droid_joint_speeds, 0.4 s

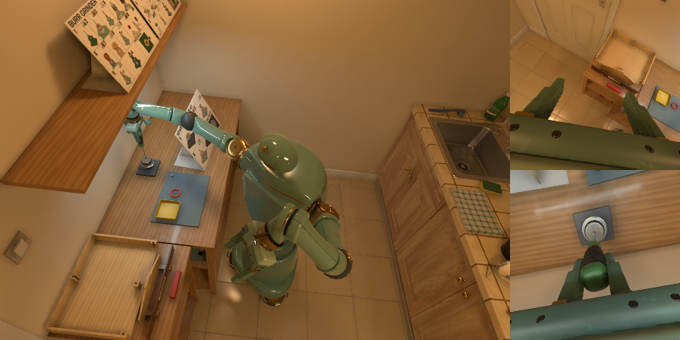R joints 68 86 -34 50 -159 136 139, 324 -750 1032, 0 0 -100, 76 65 0, 29. L joints 137 34 -65 69 -128 127 -31, 533 204 1417, 57 -34 -75, -51 -86 0, 85. Torso joints 287. Camera 761 433 2195, -49 -41 -77, -71 70 7

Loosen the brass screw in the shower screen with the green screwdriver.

[-0.16, 0.04, 0.00, 0.02, 0.26, -0.19, -0.15, 1.00, 0.00, 0.00, 0.00, 0.00, 0.00, 0.00, 0.00, 0.23, 0.000]
